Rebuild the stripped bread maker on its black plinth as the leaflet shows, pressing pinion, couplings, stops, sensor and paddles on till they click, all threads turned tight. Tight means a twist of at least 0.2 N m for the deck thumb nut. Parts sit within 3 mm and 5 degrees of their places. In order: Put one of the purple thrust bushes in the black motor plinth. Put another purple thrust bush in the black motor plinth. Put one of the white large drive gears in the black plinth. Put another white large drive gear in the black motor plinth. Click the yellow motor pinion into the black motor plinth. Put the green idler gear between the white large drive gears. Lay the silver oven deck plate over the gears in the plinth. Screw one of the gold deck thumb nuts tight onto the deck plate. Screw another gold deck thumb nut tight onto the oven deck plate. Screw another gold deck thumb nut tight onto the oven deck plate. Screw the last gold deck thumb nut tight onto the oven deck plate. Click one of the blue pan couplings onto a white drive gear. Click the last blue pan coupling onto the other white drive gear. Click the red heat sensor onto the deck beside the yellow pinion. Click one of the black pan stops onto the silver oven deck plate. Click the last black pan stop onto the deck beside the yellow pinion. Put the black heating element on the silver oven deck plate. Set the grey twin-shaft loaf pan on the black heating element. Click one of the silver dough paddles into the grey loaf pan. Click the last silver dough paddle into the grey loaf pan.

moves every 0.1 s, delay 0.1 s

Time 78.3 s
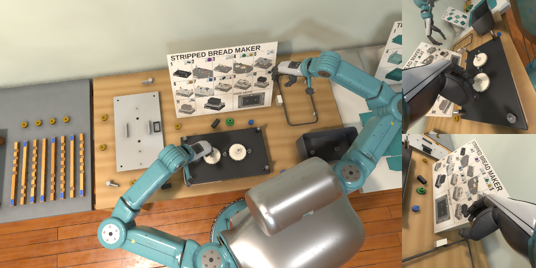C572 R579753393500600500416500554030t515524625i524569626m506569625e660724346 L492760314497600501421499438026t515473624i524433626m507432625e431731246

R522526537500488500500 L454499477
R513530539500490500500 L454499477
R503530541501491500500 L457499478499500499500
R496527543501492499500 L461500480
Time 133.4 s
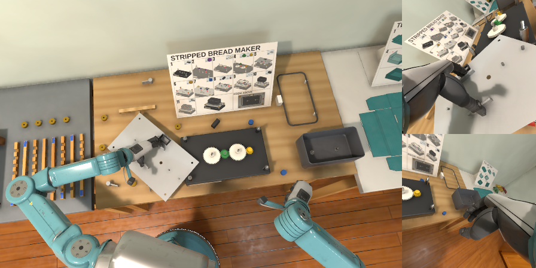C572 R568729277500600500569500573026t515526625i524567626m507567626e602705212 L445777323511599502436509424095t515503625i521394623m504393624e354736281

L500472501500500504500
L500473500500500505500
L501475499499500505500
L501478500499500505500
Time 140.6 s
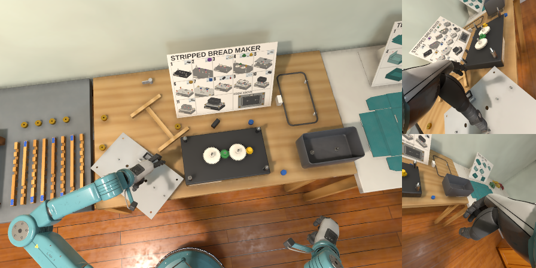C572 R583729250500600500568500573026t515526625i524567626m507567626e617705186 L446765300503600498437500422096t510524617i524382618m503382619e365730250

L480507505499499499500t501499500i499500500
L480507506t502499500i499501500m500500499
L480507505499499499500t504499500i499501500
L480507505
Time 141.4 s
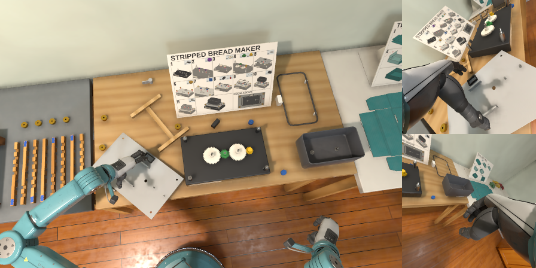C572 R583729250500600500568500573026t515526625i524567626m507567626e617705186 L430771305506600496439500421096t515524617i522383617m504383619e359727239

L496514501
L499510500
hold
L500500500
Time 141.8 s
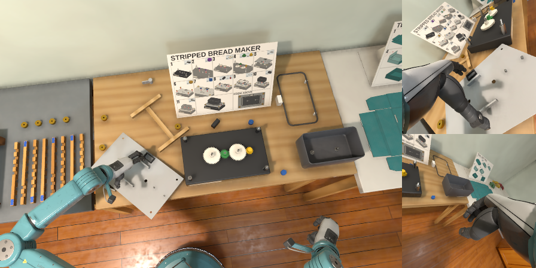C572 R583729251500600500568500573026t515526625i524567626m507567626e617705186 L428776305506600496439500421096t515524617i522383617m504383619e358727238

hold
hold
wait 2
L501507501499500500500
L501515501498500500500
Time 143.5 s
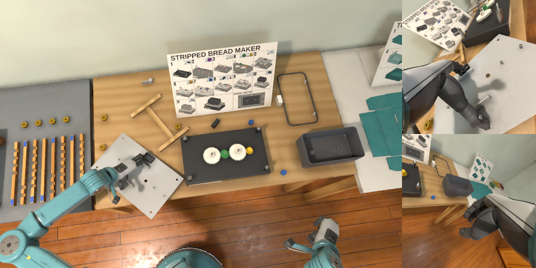C572 R583729251500600500568500573026t515526625i524567626m507567626e617705186 L429787305506600494439499421096t515524617i522383617m504383619e359730239

Lt500496502i500505503m500505503
Li500505503m500504503
Lt500499501i499500500m500504503
Lt500499501i500499499m500499499
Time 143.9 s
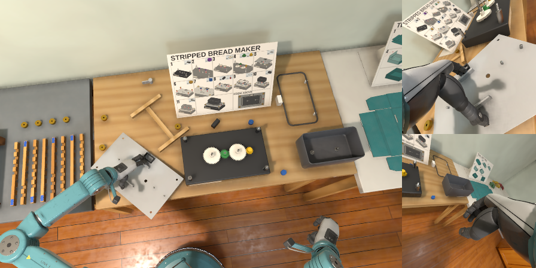C572 R583729251500600500568500573026t515526625i524567626m507567626e617705186 L429787305506600494439499421096t515519619i521388621m504388623e359730239

Lt500497502i500499499
Lt500495503
Lt500495503
Lt500494502
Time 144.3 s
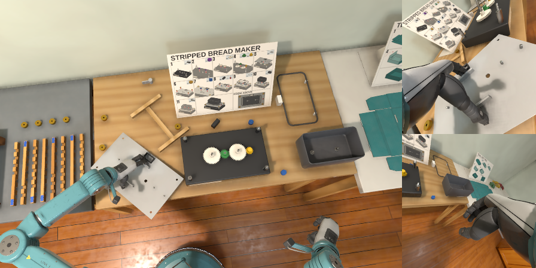C572 R583729251500600500568500573026t515526625i524567626m507567626e617705186 L429787305506600494439499421096t515516622i521387620m504387621e359730239

Lt500494502
hold
Lt500498501
hold
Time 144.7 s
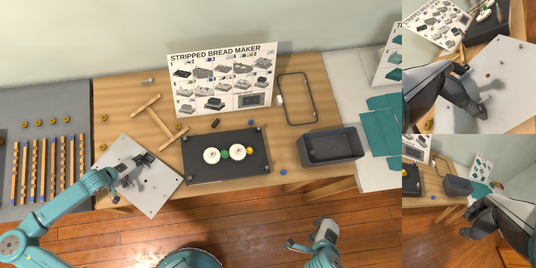C572 R583729251500600500568500573026t515526625i524567626m507567626e617705186 L429787305506600494439499421096t515509624i521387620m504387621e359730239

Lt500497500
Lt500494500
Lt500497500
Lt500504499
Lt500507499
Lt500505499
Lt500501500
hold
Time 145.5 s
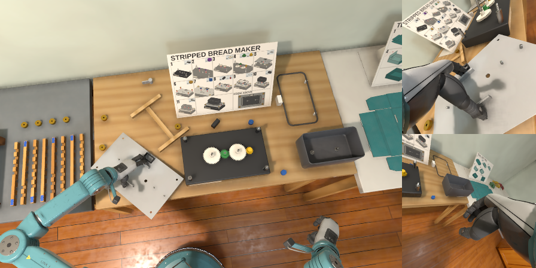C572 R583729251500600500568500573026t515526625i524567626m507567626e617705186 L429787305506600494439499421096t515510624i521387620m504387621e359730239

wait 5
Lt500501500i500502501m500501500
Lt500496501i500504502m500502501
Lt500494501i500506502m500503501
hold
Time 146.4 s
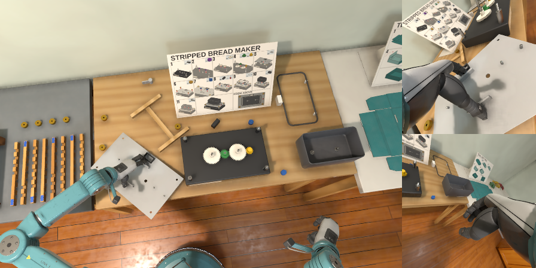C572 R583729251500600500568500573026t515526625i524567626m507567626e617705186 L429787305506600494439499421096t515507624i521388621m504388622e359730239

Lt500496501i500505502
hold
Lm500501500
Lt500495501i500507503m500505502
hold
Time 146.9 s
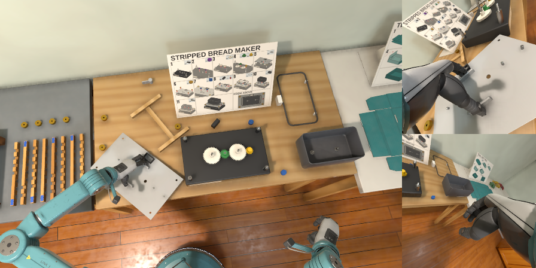C572 R583729251500600500568500573026t515526625i524567626m507567626e617705186 L429787305506600495439499421096t515503625i521391622m504391623e359730239

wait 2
Lt501492502i500508503
Lt501483503i499514504m500507502
Lt501476502i499518504m500509502
hold
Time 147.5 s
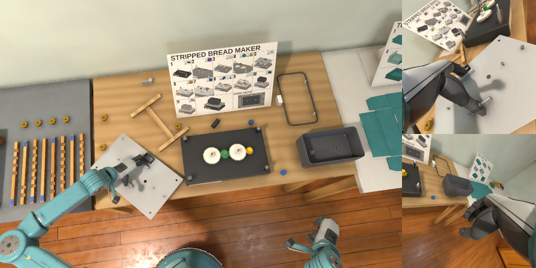C572 R583729250500600500568500573026t515526625i524567626m507567626e617705186 L429787305506600495439499421096t515503626i521391623m504391624e359730239

L500500499t501476502i500518505m500510502
L499499499
L499498500
L500497500
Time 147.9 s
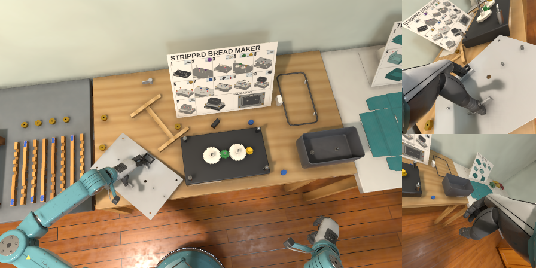C572 R583729251500600500568500573026t515526625i524567626m507567626e617705186 L429786305506600495439499421096t515502626i521391623m504391624e359730239

L500496500
L500495500
hold
hold
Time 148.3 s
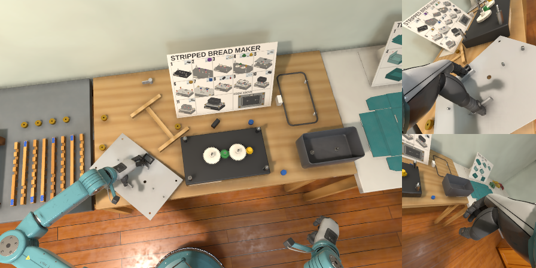C572 R583729251500600500568500573026t515526625i524567626m507567626e617705186 L429786305506600494439499421096t515503626i521392623m504392625e359730239

hold
L500498501500500500500
hold
hold
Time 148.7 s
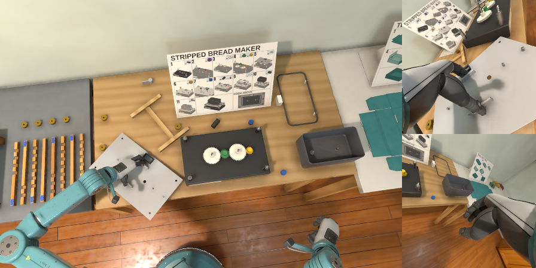C572 R583729251500600500568500573026t515526625i524567626m507567626e617705186 L429786305506600494439498421096t515503626i521392623m504392625e359730239

hold
hold
Lt501475502i499517504m500508501
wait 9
L501494499
L501489499
L500482500501500501500
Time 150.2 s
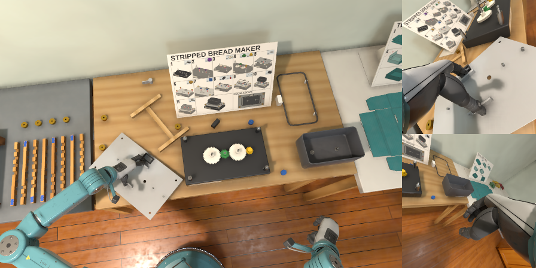C572 R583729251500600500568500573026t515526625i524567626m507567626e617705186 L429784305506600494439499421096t515503626i521392623m504392625e359729239

L499475500
L500467500
L501460500501500500500t500474502
L504454500501499501500
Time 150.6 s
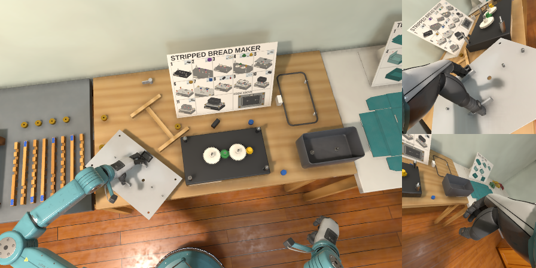C572 R583729251500600500568500573026t515526625i524567626m507567626e617705186 L429774305505600495439499421095t515503626i521393623m504392625e359727239

L509452499501498501500
L524460499501494501500e512498523
L539472498500490500500
L549485498500487500500
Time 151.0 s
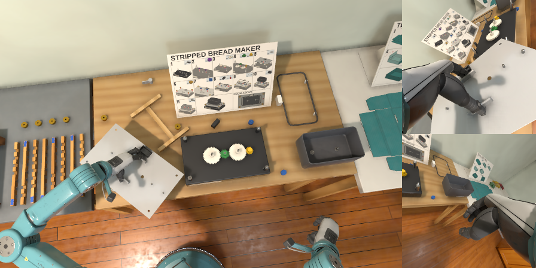C572 R583729251500600500568500573026t515526625i524567626m507567626e617704185 L435756305504600496444499417095t514503626i521393623m504392625e364727248

L553496498501486501500
L554501498501486501500
L555501498501486500500e548504544
L555501498501486500500e554500541
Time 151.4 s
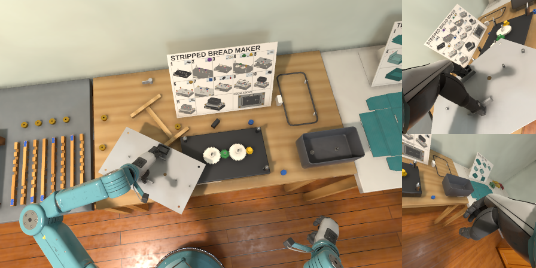C572 R583729251500600500568500573026t515526625i524567626m507567626e617705186 L457755304503600497462499407095t514503626i521393623m504392625e382730267

L554501498501485501500e558499536
L554502498500485501500t501478500i500516504m500511502e563498530
L554505497500486501500t501491497i500509502m500508501e563492524
L552505497500487501500t499510500i501492498m500501500e559481517
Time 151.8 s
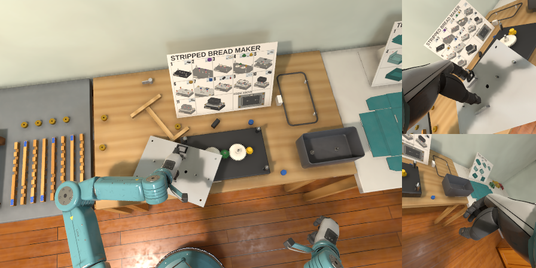C572 R583729250500600500568500573026t515526625i524567626m507567626e617705186 L480756303503600498483499401056t515477627i521410628m504402626e408728280

L533503499501491501500t500487498i500491497m500503499e537482508
L512500499t500490498m500503499
L500500499500500499500t500519498i500499499
Lt500525499i500503500m500505500
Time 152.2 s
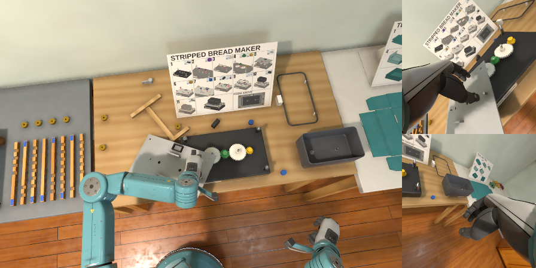C572 R583729250500600500568500573026t515526625i524567626m507567626e617705186 L492757302501600500494500400049t515469625i521404626m504406625e418724282

Lt500516499i500504500m500505500
Lt500507499m500505500
Lt500501499i500503500m500505500
Lt500499500i500503500m500505500
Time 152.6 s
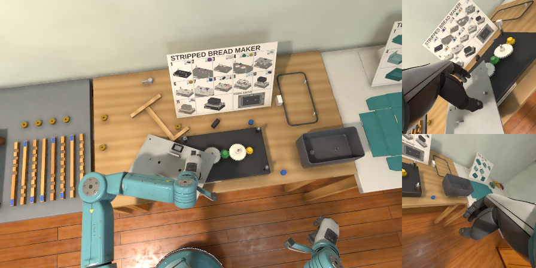C572 R583729250500600500568500573026t515526625i524567626m507567626e617705185 L492757302502600499493499400067t515492625i521408626m504412625e417724282

Lt500509500i500497500m500492500
Lt500515500i500490500m500485500
Lt500519498i500485499m500480500
Lt500517495i500484495m500482497
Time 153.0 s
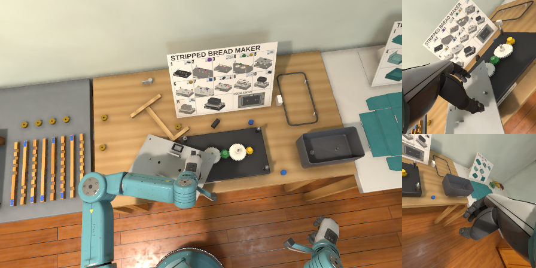C572 R583729250500600500568500573026t515526625i524567626m507567626e617705185 L492757302502600499493499400087t515504625i521401626m504403626e417724282

Lt500513495i500489495m500487496
Lt500508496
hold
Lt500501499
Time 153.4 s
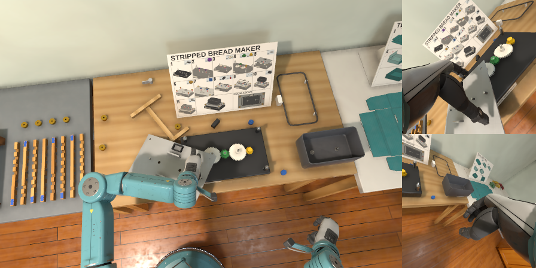C572 R583729250500600500568500573026t515526625i524567626m507567626e617705185 L492757302502600499493499400096t515519620i521392623m504388622e417724282

Lt502500500
hold
Lt500500499
Lt499500500
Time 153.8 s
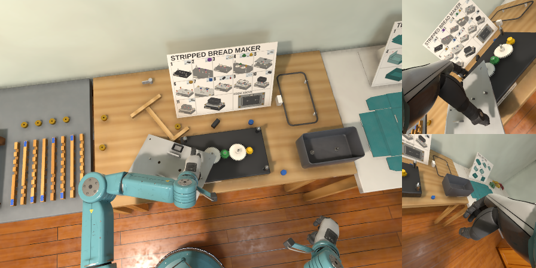C572 R583729250500600500568500573026t515526625i524567626m507567626e617705185 L492757302502600499493499400096t517519620i521392623m504387622e417724282

hold
Lt499500500
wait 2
L495500502500501498500t500502498i500494496m500498498
L489500503499503496500i500494496m500498499
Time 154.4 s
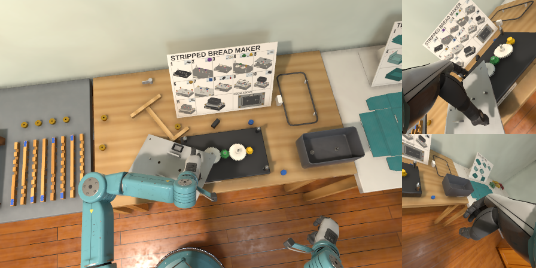C572 R583729250500600500568500573026t515526625i524567626m507567626e617705185 L491757302503600499492499400096t515519619i521391623m504387621e416724282

L481500505499506494500t500502499i501495496
L476501507498507493500
L474502507498508492500
L474502507498508492500i500498499
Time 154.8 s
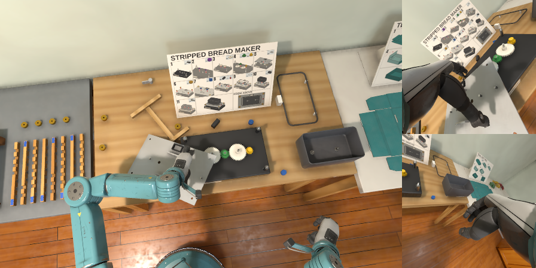C572 R583729251500600500568500573026t515526625i524567626m507567626e617705185 L483757305513599496483498402096t515520618i521387619m504385621e401728278

L474503508498508492500
L475505508498508492500
L475507507498508491500
L474508507498508491500
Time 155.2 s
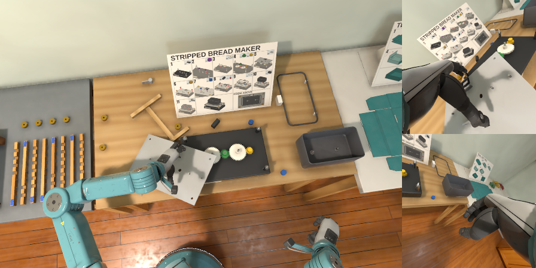C572 R583729251500600500568500573026t515526625i524567626m507567626e617705185 L472759308524597491471498404096t515521618i521386619m504385621e385732270

L474510508498508492500
L475510508498507492500
L480508506499506493500
L485506504499504495500e486498486
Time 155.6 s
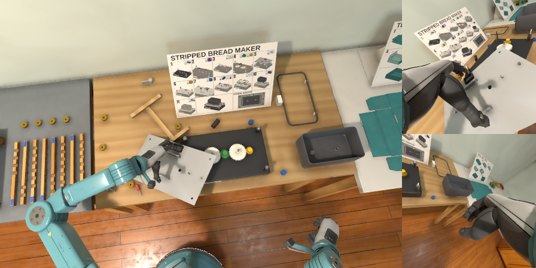C572 R583729251500600500568500573026t515526625i524567626m507567626e617705185 L463763311533593486461500408096t515521618i521386619m504385621e374734260

L492503502
L497501501500501499500
hold
hold
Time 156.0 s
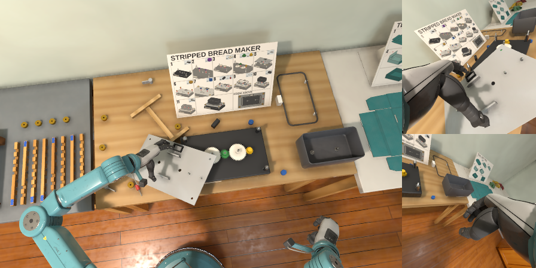C572 R583729250500600500568500573026t515526625i524567626m507567626e617705185 L461764311535592485458501409096t515521618i521386619m504385621e372733258

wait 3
L503507499
L505514498499500500500
L507521497
L508522496
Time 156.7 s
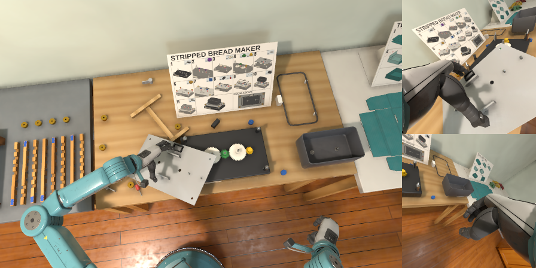C572 R583729250500600500568500573026t515526625i524567626m507567626e617705185 L462767311535592484458500409096t515521618i521386619m504385621e373735259

L507517497
L504511498
hold
hold
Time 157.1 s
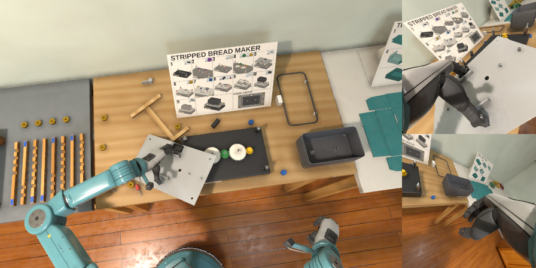C572 R583729251500600500568500573026t515526625i524567626m507567626e617705185 L464774310535592484458500409096t515521618i521386619m504385621e374737259

L500500500
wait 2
Lt500496502i500506503m500506503
hold
Lt500497502i500505503m500506503
Lt500498502i500499500m501500500
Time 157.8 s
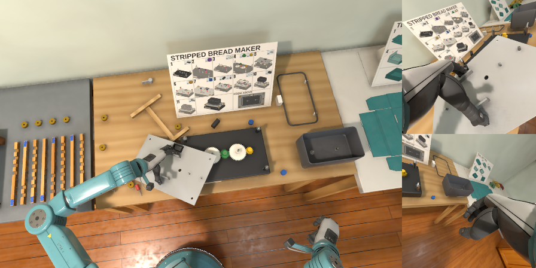C572 R583729251500600500568500573026t515526625i524567626m507567626e617705185 L464774310535592484459500409096t515518620i521389621m504390623e374737259

Lt500497502i500499499m500499499
Lt500496502
Lt500495502
Lt500495502
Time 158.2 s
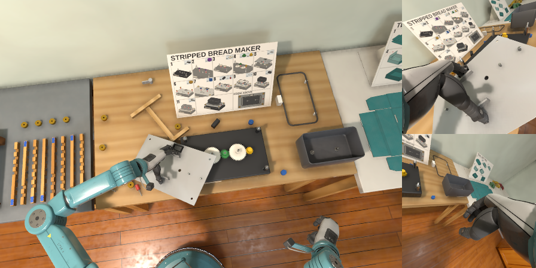C572 R583729251500600500568500573026t515526625i524567626m507567626e617705185 L464774310535592484459500409096t515514622i521388621m504389623e374737259

hold
Lt500497501i500499500
Lt500498501
hold
hold
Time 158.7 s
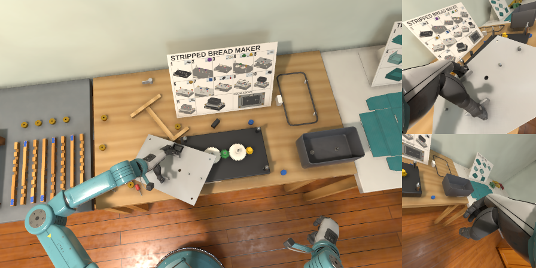C572 R583729251500600500568500573026t515526625i524567626m507567626e617705185 L464774309535592484458500409096t515509624i521387621m504389622e374737259

Lt500495500
Lt500494500
Lt500501500
hold
Lt500498500
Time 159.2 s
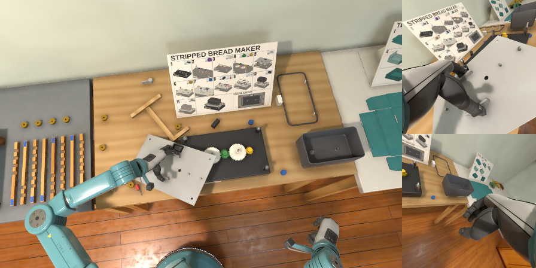C572 R583729251500600500568500573026t515526625i524567626m507567626e617705185 L464774310535592484458500409096t515507624i521387621m504389622e374737259

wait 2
Lt499496500
Lt499495500
Lt499499500i500503501
Lt500496501i500505502m500502501
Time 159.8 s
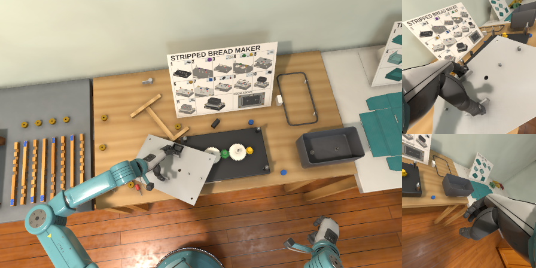C572 R583729251500600500568500573026t515526625i524567626m507567626e617705185 L464774310535592484459500409096t515502625i521389621m504389623e374737259

Lt500492501i500507503m500504501
Lt500490501
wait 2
Lt501487501i499508503m500504501
Lt501474500i499516504m500509501
Lt502459496i499526505m500514502
Lt502458496i499526505m500515502
L500499500
L500497500
L501493500
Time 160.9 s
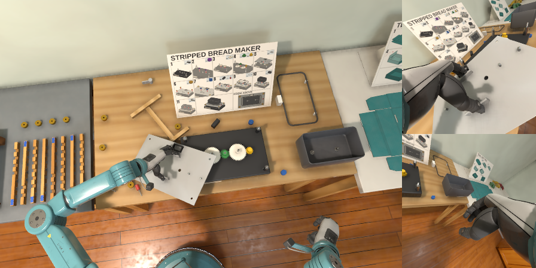C572 R583729251500600500568500573026t515526625i524567626m507567626e617705185 L464774309535592484458499409094t515500625i521390622m503390623e374737259

L501489500
L500487501
L500488500
L500491500
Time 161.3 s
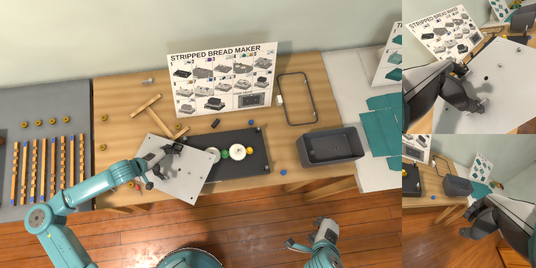C572 R583729251500600500568500573026t515526625i524567626m507567626e617705185 L464770310535592484459499409094t514500625i521390622m503390623e374736259

L500494500
hold
hold
hold
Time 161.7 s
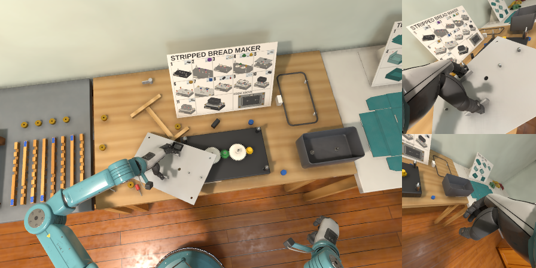C572 R583729251500600500568500573026t515526625i524567626m507567626e617705185 L465769310535592483458499409094t514500625i521390622m503390623e374736260

hold
hold
hold
hold
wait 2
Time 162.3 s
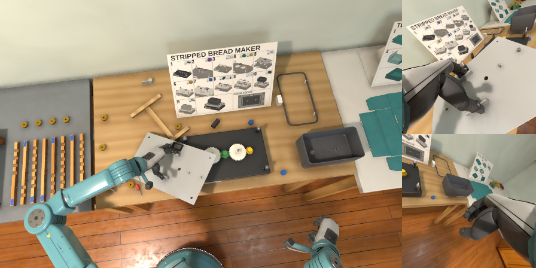C572 R583729251500600500568500573026t515526625i524567626m507567626e617705185 L465769310535592484458499409094t514500625i521390622m503390623e374736260

Lt504458496
hold
hold
hold
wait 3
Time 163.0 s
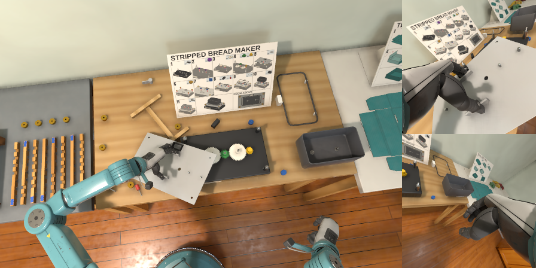C572 R583729251500600500568500573026t515526625i524567626m507567626e617705185 L465769310535592484458499409094t515500625i521390622m503390623e374736260

hold
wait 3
L502497500501500502500
L504495500502499504500
L507492500503499506500
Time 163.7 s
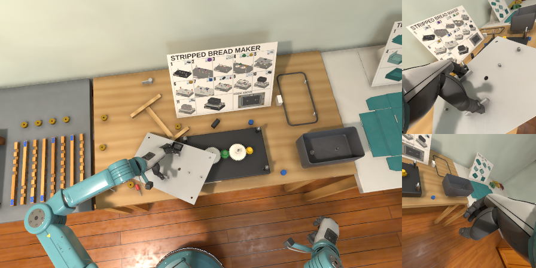C572 R583729251500600500568500573026t515526625i524567626m507567626e617705185 L465769310533593484459499409094t515500625i521390622m503390623e375735261

L509490500504499509500
L512489500505499512500i500524505
L515487500506498514500
L519486501506496514500
